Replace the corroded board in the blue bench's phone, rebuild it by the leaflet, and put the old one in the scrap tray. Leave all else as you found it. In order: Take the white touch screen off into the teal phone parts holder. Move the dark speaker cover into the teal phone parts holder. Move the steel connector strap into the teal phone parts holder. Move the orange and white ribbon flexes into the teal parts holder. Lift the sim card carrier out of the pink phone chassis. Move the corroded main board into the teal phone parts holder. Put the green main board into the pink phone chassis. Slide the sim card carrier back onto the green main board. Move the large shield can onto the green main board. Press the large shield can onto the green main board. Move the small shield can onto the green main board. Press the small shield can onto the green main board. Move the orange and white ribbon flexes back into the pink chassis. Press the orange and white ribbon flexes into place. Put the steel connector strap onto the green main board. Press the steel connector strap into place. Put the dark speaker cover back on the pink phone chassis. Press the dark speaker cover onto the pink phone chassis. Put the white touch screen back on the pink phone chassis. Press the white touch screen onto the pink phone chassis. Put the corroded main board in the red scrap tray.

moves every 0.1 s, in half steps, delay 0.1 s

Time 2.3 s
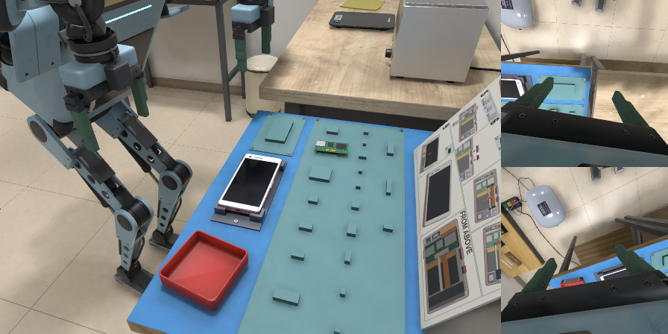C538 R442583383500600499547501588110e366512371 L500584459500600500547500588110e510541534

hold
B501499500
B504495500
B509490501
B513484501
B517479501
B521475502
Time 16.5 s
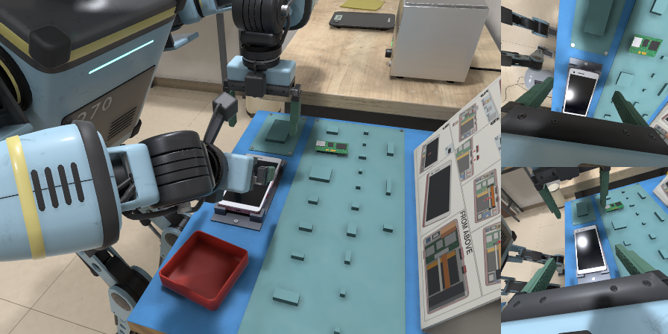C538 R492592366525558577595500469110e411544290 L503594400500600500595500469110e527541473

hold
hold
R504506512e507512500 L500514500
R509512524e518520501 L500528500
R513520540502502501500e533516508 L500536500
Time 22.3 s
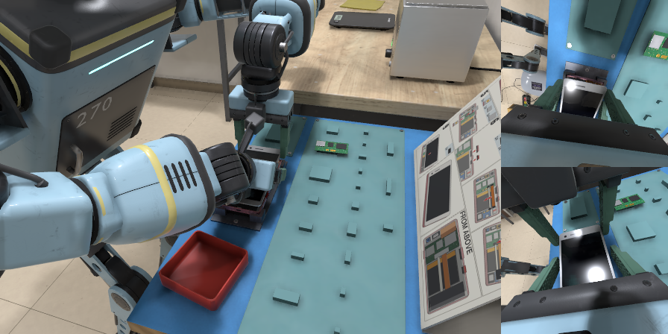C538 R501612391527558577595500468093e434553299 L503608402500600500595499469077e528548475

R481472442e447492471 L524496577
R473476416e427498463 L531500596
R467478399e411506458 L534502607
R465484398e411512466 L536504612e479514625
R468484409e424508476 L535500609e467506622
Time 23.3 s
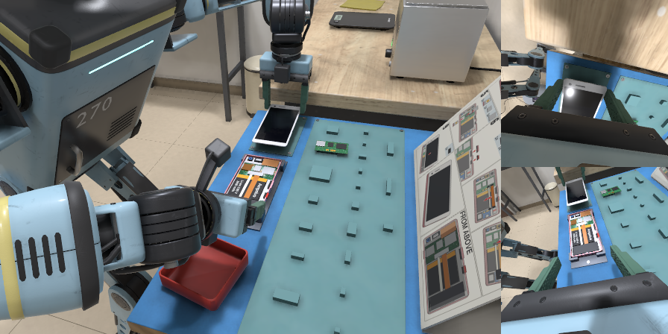C538 R489604358527558577595500467093e406554287 L518613448500600500595500469077e516553526

L502526508
L501514503
L501508503503500499510
L500504500503500499500
hold
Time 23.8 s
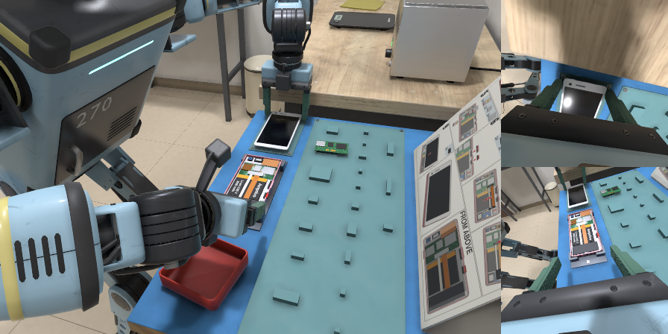C538 R489604358527558577595500468093e406554287 L518617450500600500595500469087e516555527

hold
hold
hold
R500500500500500500460 L500486500
R500500500500500500460 L499472497498498499500
R500500500500500500460 L497468482496490500500
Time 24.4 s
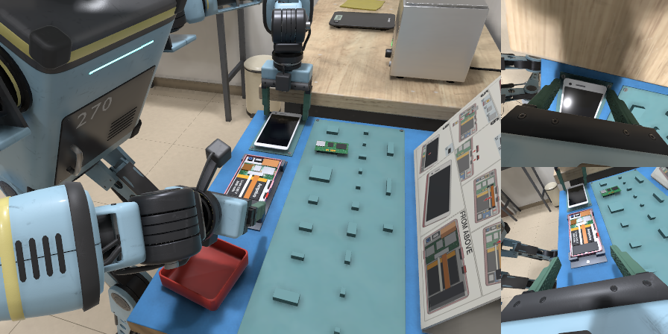C538 R489604358527558577595500468093e406554287 L518616449500600500595500469087e516555526

L491468460490478501460
L483474427482460499460
L477482402476446497460e529488440
R500500500501500498460 L474486387472438497460e532488426
R500500500501500498460 L476486383469436498460e530490418
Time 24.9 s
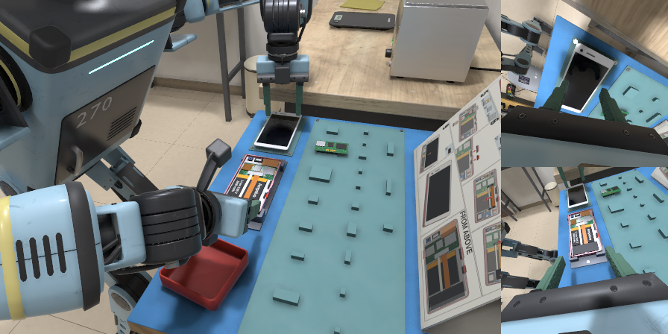C538 R489604358527558577595500468068e406553287 L515608435503599488600497497051e520552518

R500500500500500500466 L476488381469434498473
L476488381469432498500
L476494381469432498500
L477502382469434498500
L479510383469434498500
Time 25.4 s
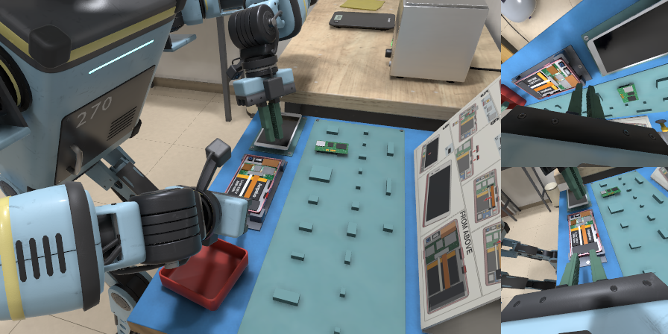C538 R490604358527558577595499468020e406554287 L508605403520593468583502556010e528551492

L479512387467434497500e490524361
L480512397470440496500
L482512410476448497500
L487510436483462497500
L493506461488476497500
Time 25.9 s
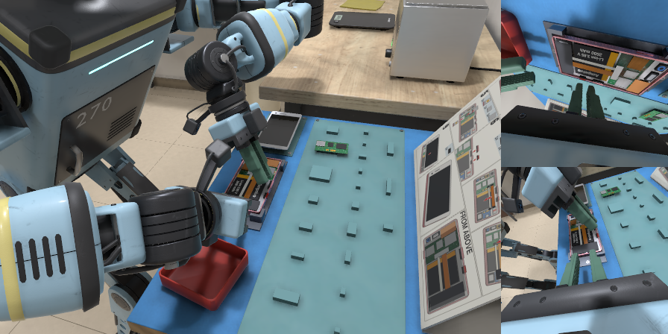C538 R489604358527558577595499468020e406554287 L502608372544582463537522590010e524560454

L499502483494488499500
hold
hold
hold
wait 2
L498510499
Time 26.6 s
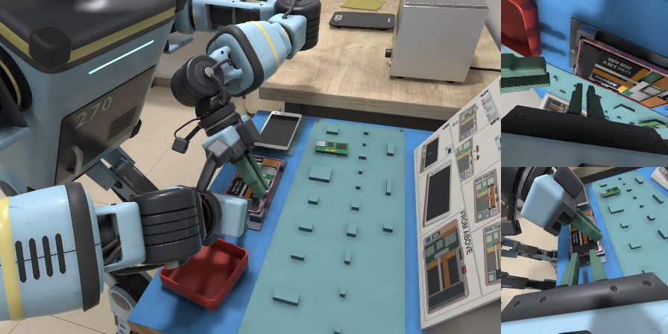C538 R489604358527557577595499468020e406554287 L502609369547580463530525592010e523561451

L498520496e499502497
L498520496e499502497
L499514497500502500500e500504500
Le498510499
L500502500
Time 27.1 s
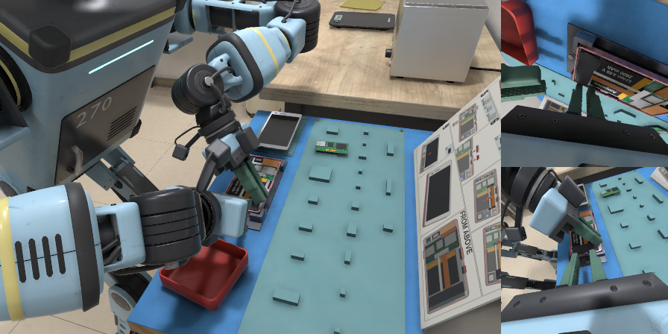C538 R489604358527557577595499468020e406554287 L502613368547580463530525592010e522562450

L498502496
L497502493
L496500491
L497498489
L496496488499500502500
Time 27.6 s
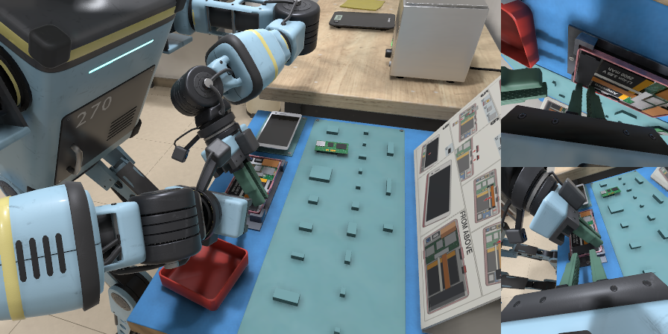C538 R490604358527558577595499468020e406554287 L501612367547580463530525592010e522563449

L496496488
L495496485
L494496483
hold
hold
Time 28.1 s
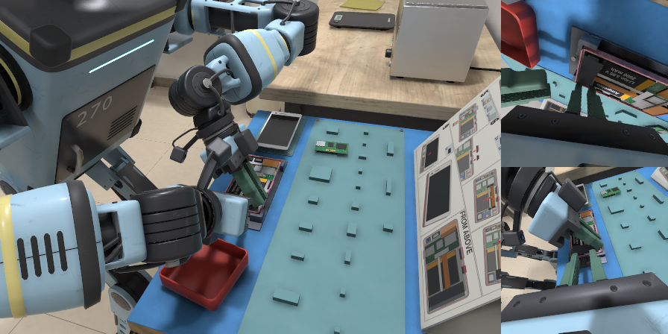C538 R490604358527558577595499468020e406554287 L501612367547581465529523593012e521562448

L496498484
hold
hold
L496498488
L497498493
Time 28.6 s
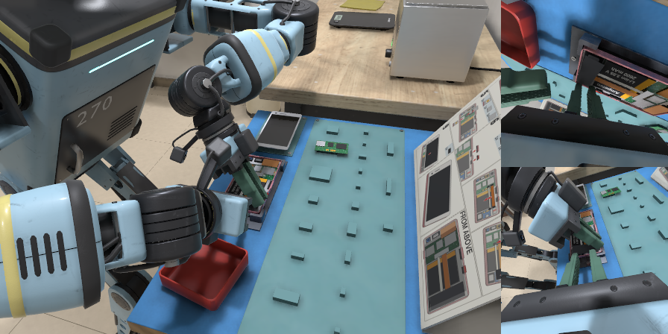C538 R490604358527558577595499468020e406554287 L501612367547581465529523593012e521562447

L500498500
L501496505
L502490508497502501500e506490513
L504486509500506500500
L500488507506518501500
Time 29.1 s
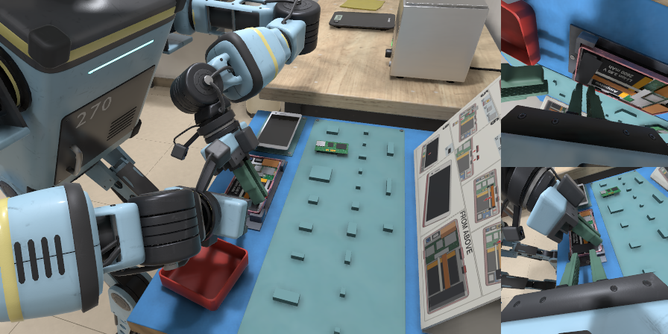C538 R489604358527557577595499468020e406554287 L501611368547580463530525592010e522562450

L499492506513530501500
L495496504518540501500
L492500505522546502540
L494502506524552503540e507476520
L491502507524556503540
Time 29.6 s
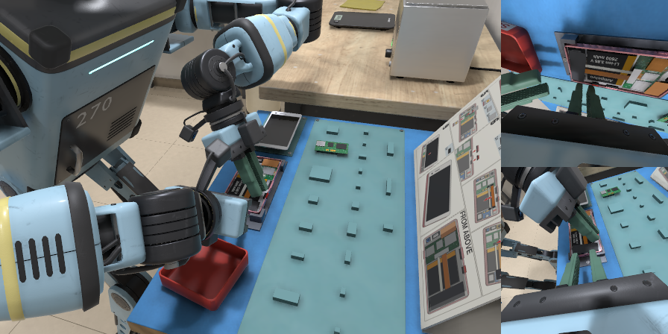C538 R489604358527557577595499468020e406554287 L500609370535586462556513582010e524558455

L490502508527560502540
L490502508528564503540
L490502508530568504540
L492504509531570502531
L491504511531570502500
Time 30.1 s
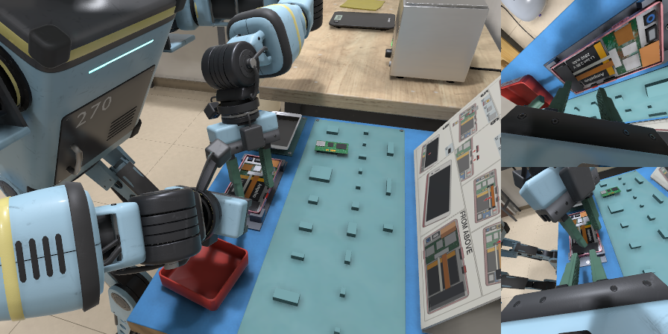C538 R489604358527557577595499468020e406554287 L498610372513595472592500539055e525553457

L491502511531568502500e490492473
L494500510527564502500e488490470
R499502502 L497500510524556503500e489492472
R502508508 L498502508518540501500
R506516517 L499502506512524500500
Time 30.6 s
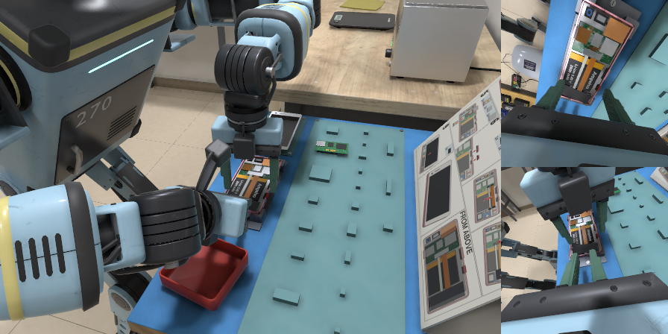C538 R489604358527557577595499468020e406554287 L496610375500600495598499479072e522551450

R508518521
R507518520
R504512512 L501500498500500500500
hold
L500500500
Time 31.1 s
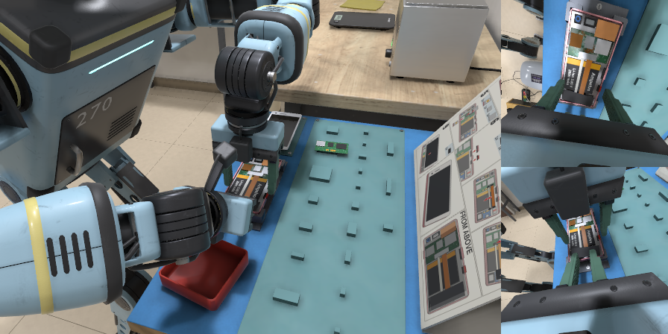C538 R491608362527558577595499468020e410555288 L496610376499600500595501469072e522551448

R500500500
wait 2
R502504508 L501508498
R505506515 L502514497
R506508517 L502516497
R504508516497500501500 L502512497
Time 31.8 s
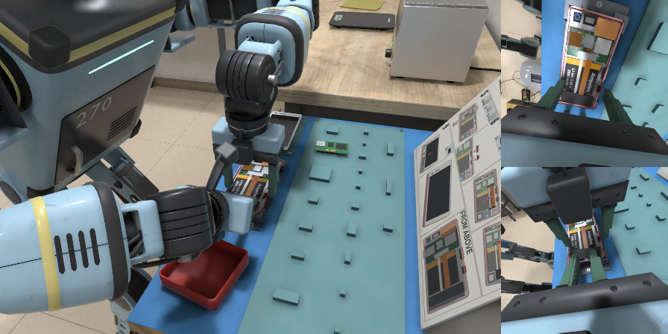C538 R492609365527558577595499468020e412556289 L496612375499600500595501469072e521553448

L501508498
hold
L499500497
R500500500 L499498495
L497500493
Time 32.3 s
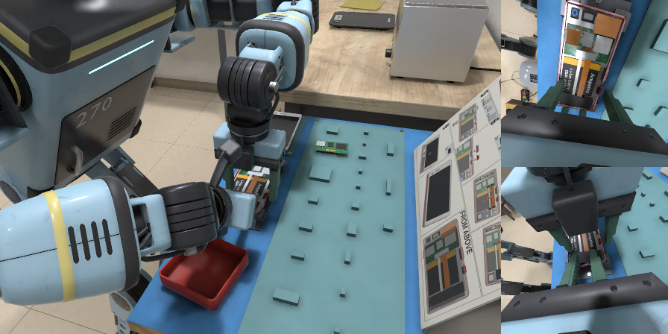C538 R492610366527559577595499468020e413555289 L497614375499600500595501469072e521554448

L497500493
hold
L498498499
R500506500 L497494501
R502512501 L494488499
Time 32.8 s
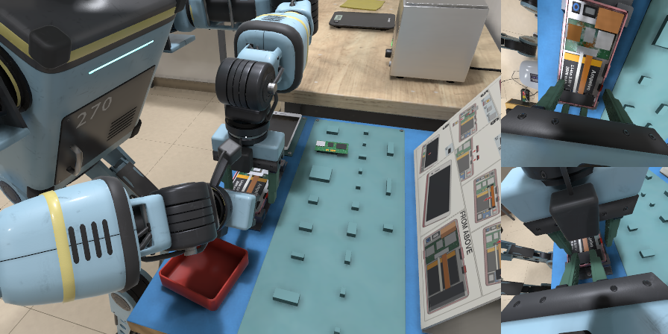C538 R492610366527559577595499468020e413555289 L496614373499600500595501469072e521554446

R502514501 L486492489
R500510500 L481498482
R498508499 L485506486
L494512494
hold
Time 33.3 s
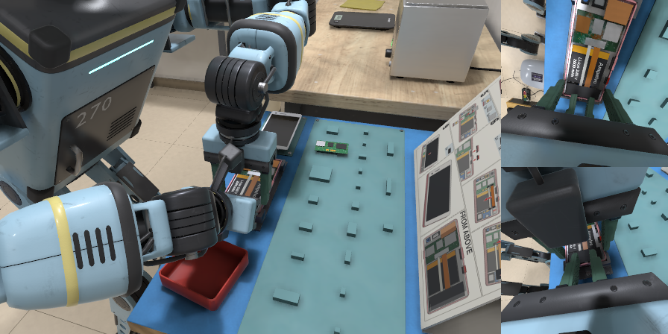C538 R492612366527558577595499468020e414557289 L492613371499600500595501469072e519554443

hold
hold
L500502500500500500485
hold
hold
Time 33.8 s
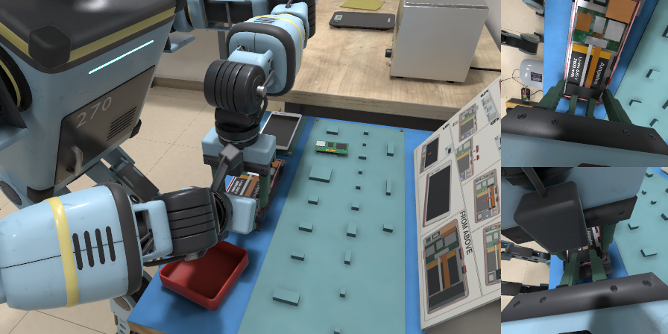C538 R492612366527558577595499468020e414557289 L493614371500600500595500469064e519554443

hold
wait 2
R498498496
R494488487
R488474465
R482466445e455486489 L500502500500500500500
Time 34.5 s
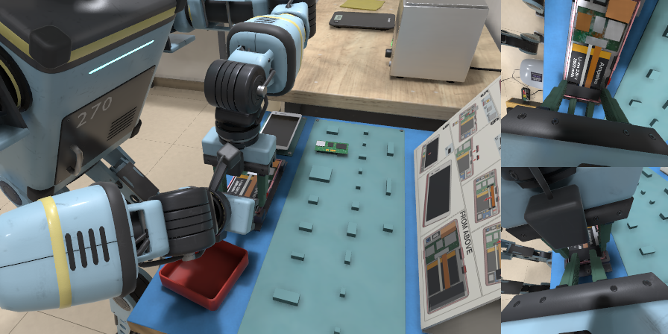C538 R491609363527558577595499468020e410556288 L492613371499600500595500469063e519554443

R479468434e446486489 L500496500
R481472435 L502490501
R483482450 L505484499
R490490471 L512482496
R497494486 L532486486495500501500
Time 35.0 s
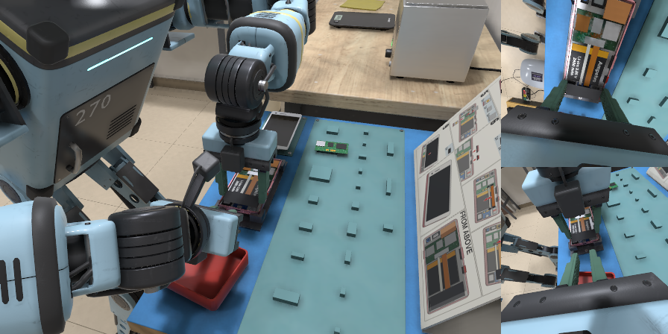C538 R486603349527558577595499468020e399554286 L494610370500600500595500469063e519552443

L554494476492500502500
L577498464491500504500
L587500459489500503500
L584502461489500503500e498508492
L572506469490500501500e497508489
